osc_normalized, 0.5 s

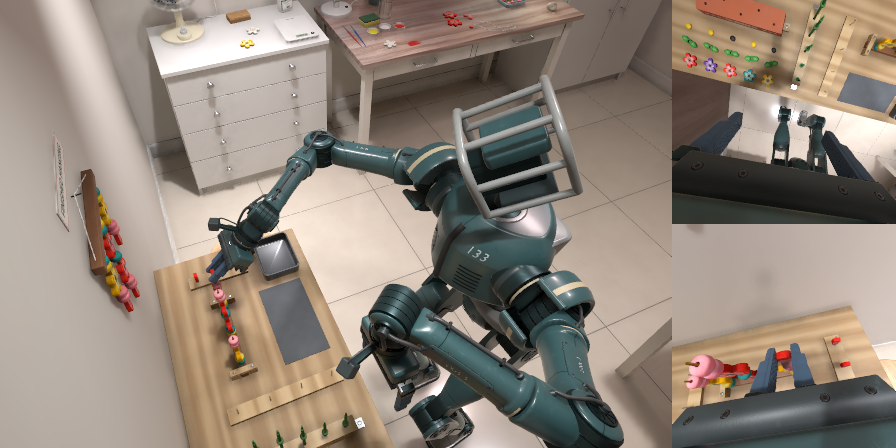R 635 -258 182, 71 -1 -71, -2 -100 -1, 19. L 415 206 369, 0 0 -100, 0 -100 0, 110. Base. Camera 633 484 1165, -27 -59 -76, -91 40 0

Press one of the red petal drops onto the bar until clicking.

[-0.003, 0.004, -0.045, 0.000, 0.000, 0.000, 1.00, 0.000, 0.000, 0.000, 0.000, 0.000, 0.000, -1.00, 0.000, 0.000, 0.000]
